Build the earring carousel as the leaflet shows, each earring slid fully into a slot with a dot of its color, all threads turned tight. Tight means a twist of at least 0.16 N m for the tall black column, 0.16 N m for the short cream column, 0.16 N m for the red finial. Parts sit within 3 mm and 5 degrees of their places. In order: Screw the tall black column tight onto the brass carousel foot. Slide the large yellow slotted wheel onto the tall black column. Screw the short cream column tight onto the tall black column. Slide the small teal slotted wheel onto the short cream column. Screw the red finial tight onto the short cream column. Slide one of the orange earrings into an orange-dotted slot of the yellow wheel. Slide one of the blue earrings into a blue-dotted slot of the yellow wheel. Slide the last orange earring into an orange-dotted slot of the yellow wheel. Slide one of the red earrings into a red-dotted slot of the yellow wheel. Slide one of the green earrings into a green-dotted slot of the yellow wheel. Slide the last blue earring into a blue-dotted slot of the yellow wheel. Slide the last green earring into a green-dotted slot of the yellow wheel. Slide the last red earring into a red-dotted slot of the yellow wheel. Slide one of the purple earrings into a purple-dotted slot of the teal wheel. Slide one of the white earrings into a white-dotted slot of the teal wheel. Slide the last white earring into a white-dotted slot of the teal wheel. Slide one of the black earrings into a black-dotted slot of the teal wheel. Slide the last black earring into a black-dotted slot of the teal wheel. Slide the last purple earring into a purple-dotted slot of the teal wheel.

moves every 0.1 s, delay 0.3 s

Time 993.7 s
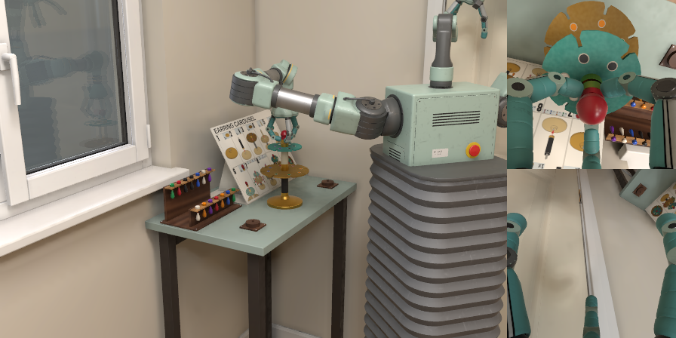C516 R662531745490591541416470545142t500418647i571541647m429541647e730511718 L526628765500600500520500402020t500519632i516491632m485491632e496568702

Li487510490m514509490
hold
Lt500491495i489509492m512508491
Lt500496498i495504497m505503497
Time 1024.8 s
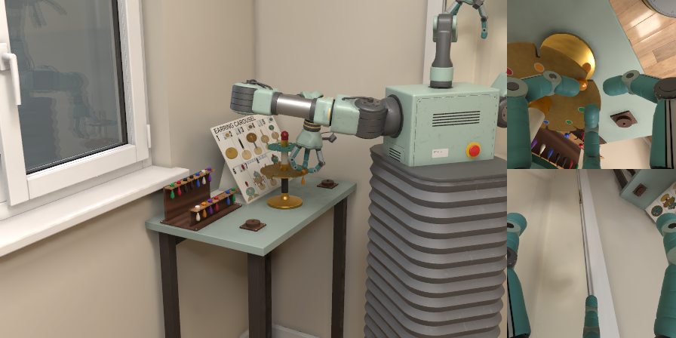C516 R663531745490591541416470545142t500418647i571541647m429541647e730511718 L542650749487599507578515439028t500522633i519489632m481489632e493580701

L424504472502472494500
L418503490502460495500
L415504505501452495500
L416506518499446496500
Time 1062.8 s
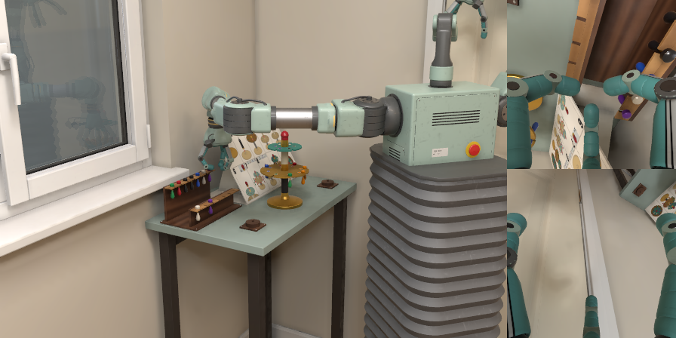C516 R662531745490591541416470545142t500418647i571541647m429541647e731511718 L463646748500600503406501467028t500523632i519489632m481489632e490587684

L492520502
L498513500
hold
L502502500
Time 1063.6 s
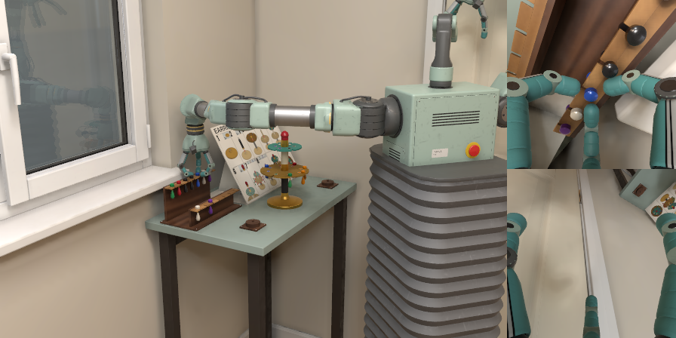C516 R662531744490591541416470545142t500418647i571541647m429541647e730511718 L450654752500600500413500451028t500523632i519489632m481489632e491589695

Li496502500
Lt500496500i495503500m504502500
Lt500496500i495503500m504503500
Li495502500m504503500
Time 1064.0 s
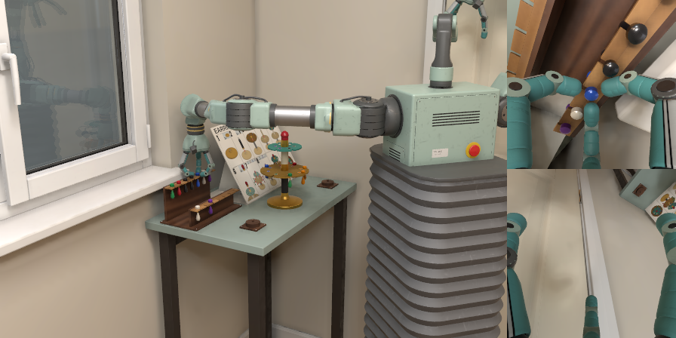C516 R662531745490591541416470545142t500418647i571541647m429541647e730511718 L450654752500600500413500451021t500518633i517491633m484491633e491589695

Lt500496500i500500499m504502500
Lt500496500m504502500
Lt500498500m501500500
L501499500t500500499i494503497m503502498
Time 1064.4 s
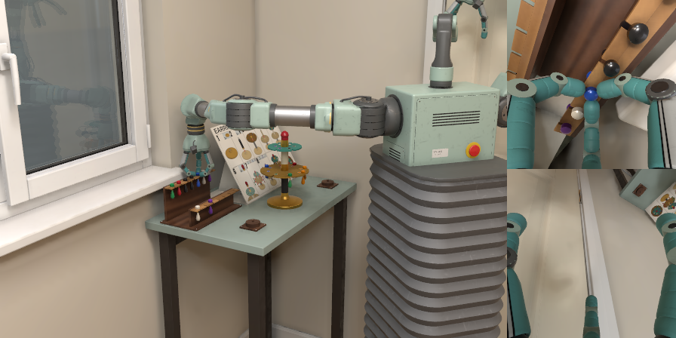C516 R662531745490591541416470545142t500418647i571541647m429541647e730511718 L450654752500600500413500451014t500514633i514492634m488493633e491589695

L502495499t500498498i490506495m506504496
L502492499t500496496i487507493m508505494
L506491497i488506493
L512493493t500496497i492504495m506503496
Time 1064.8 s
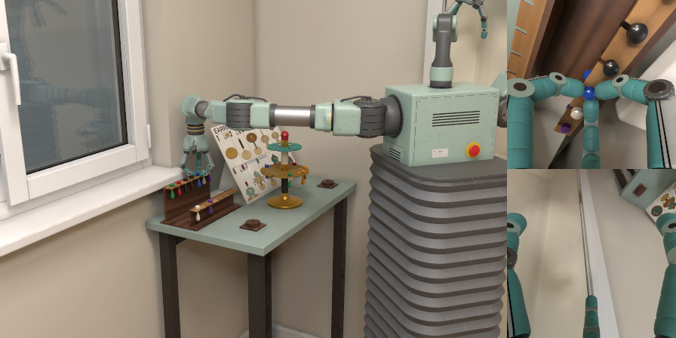C516 R662531745490591541416470545142t500418647i571541647m429541647e730511718 L450654752500600500413500451012t500513632i514492633m490494632e491589695

L522496489
L530497488501502499500
L541497493501504497500
L551498500502507495500
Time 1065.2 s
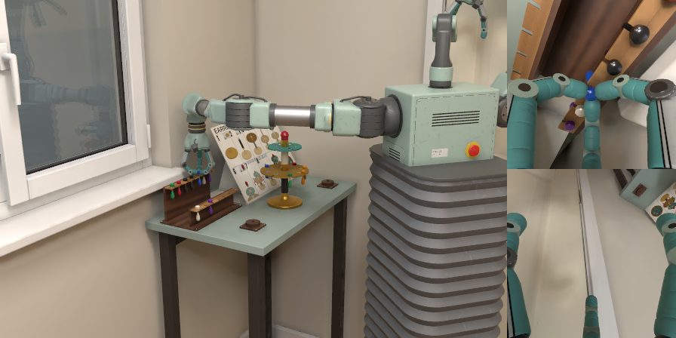C516 R662531745490591541416470545142t500418647i571541647m429541647e730511718 L453652751500600500413500451010t500513631i512493632m490495632e491589691

L561499508502510493500
L568500514502513492500i492504495m507503495
L572500518503514491500t500495497
L572500520504514491500i491504495
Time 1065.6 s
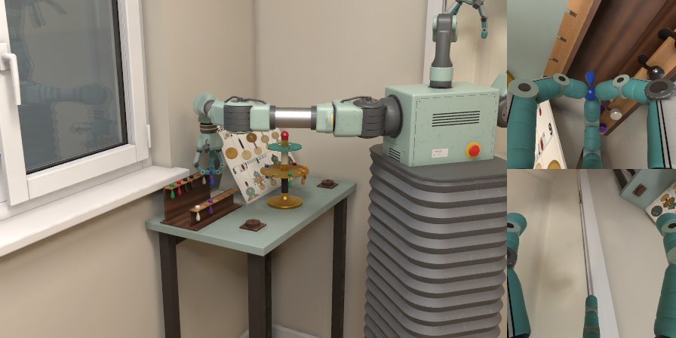C516 R662531744490591541416470545142t500418647i571541647m429541647e730511718 L467652750504600501410504456010t500513631i512493632m490495632e490589683

L567500518504513492500
L560499516503510493500
L546499512502507495500
L533498508
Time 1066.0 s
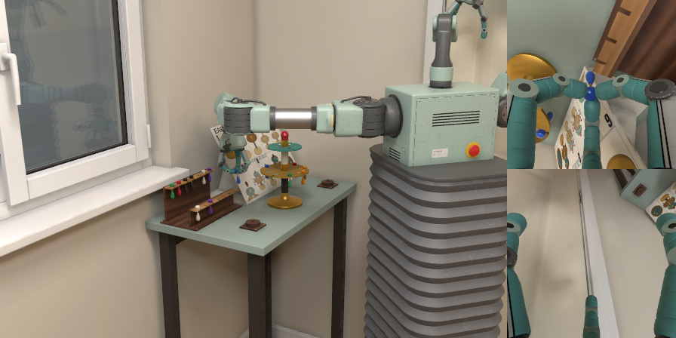C516 R662531745490591541416470545142t500418647i571541647m429541647e730511718 L489652756513599504405514471010t500513631i512493633m490495631e490590684

L519498504
hold
hold
hold
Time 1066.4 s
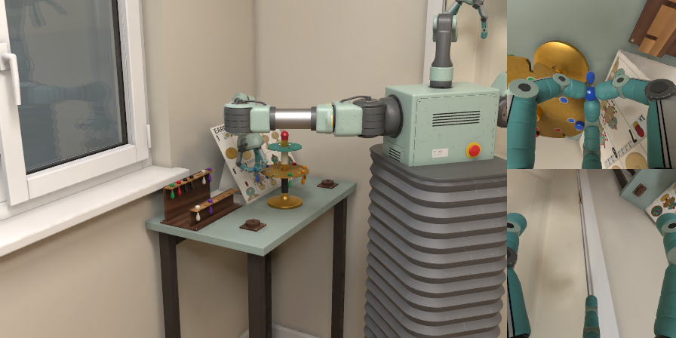C516 R662531745490591541416470545142t500418647i571541647m429541647e730511718 L502653759517598504404518477010t500513631i512493633m490495631e490591686

hold
L504499502
L508500504e499498506
L512500505e500498508
L515500504e500498507
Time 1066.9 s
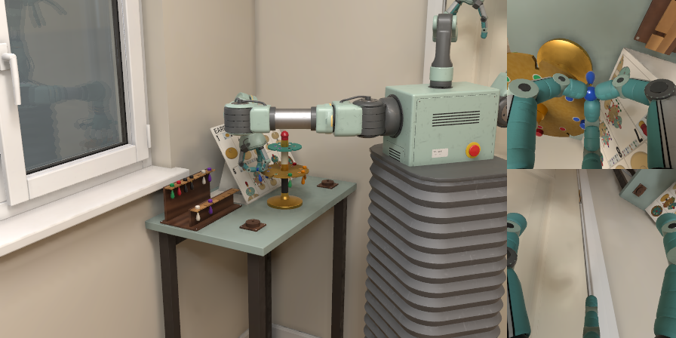C516 R662531745490591541416470545142t500418647i571541647m429541647e730511718 L503652759518598504404518477010t500513631i512493633m490495631e490591687

L514500503e500500506
L512501501e499501505
Le500501503
L504499500
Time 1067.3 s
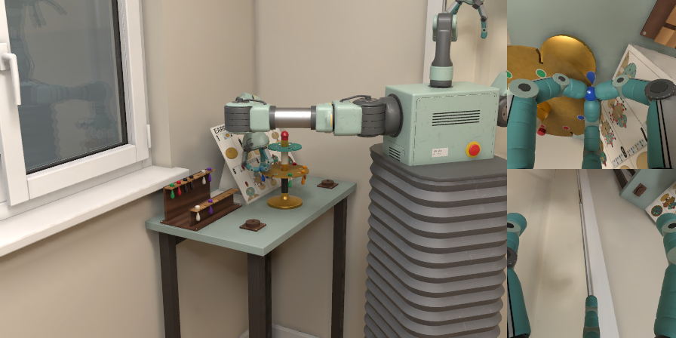C516 R662531745490591541416470545142t500418647i571541647m429541647e731510718 L506653761518598504404518477010t500513631i512493633m490495631e491590689

hold
hold
hold
Lt500496498i494504496m506502496
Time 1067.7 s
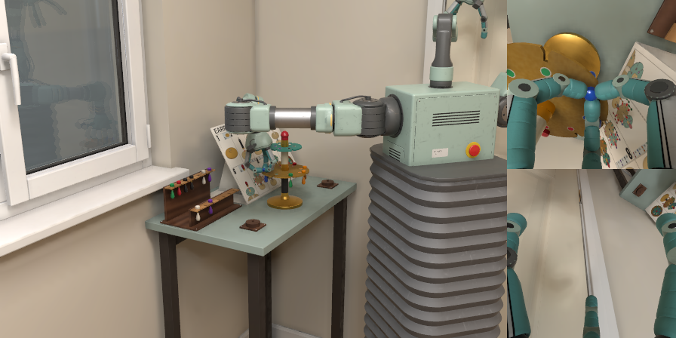C516 R662531745490591541416470545142t500418647i571541647m429541647e730511718 L508653761518598504404518477010t500513631i512493633m490495631e491590689

Lt500499500i498501499m502501499
Lt500501500i501500500m499500500
Lt500502500i501499500m498499500
Lt500503500i502498500m497498500
Lt500504500i503498500m496498500
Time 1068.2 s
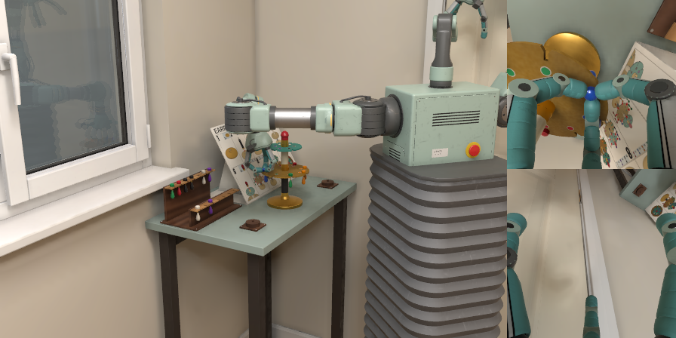C516 R662531745490591541416470545142t500418647i571541647m429541647e730511718 L508653762518598504404518477010t500513632i513493633m489495632e491590689

Lt500508500i506496499m493495500
Lt500506500i505497499
Lt500504501m496497501
Li501499500
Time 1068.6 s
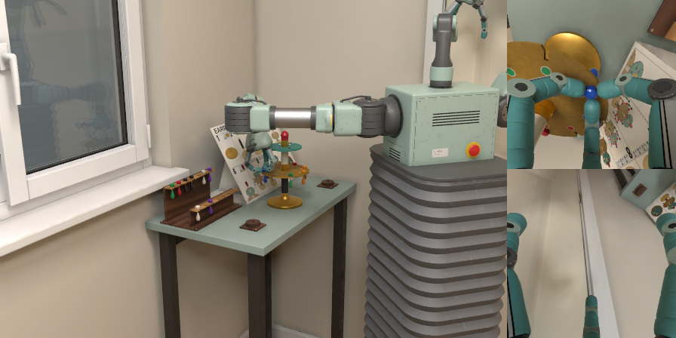C516 R662531745490591541416470545142t500418647i571541647m429541647e730511718 L508653762518598504404518477018t500517632i516491633m486493632e491590689

L501498499
L499494498
L496489497
L485486493
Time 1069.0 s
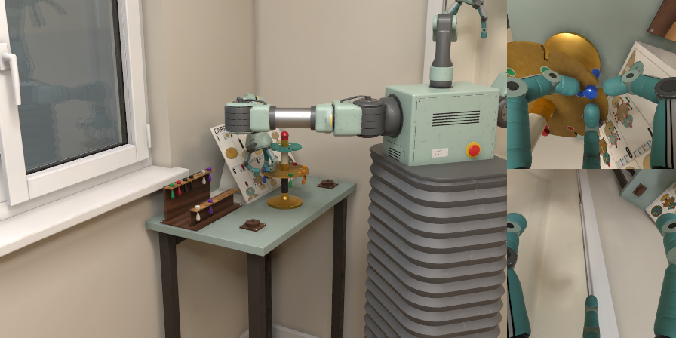C516 R662531745490591541416470545142t500418647i571541647m429541647e730511718 L508653762518598504404518477028t500523633i520489632m481489633e491590689

L472485488500499501500
L454486479499497502500
L441487471498495503500
L431489463498493505500
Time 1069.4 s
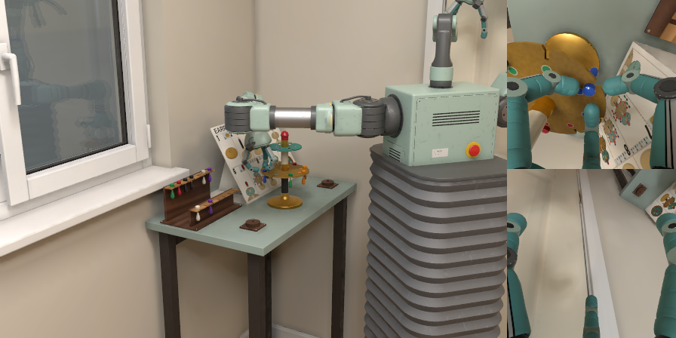C516 R662531745490591541416470545142t500418647i571541647m429541647e730511718 L505651761518598504404518477028t500523633i520489633m481489633e490590687

L427490459497492505500
L426491457497491506500
L425491457497491506500
L426493457498491506500
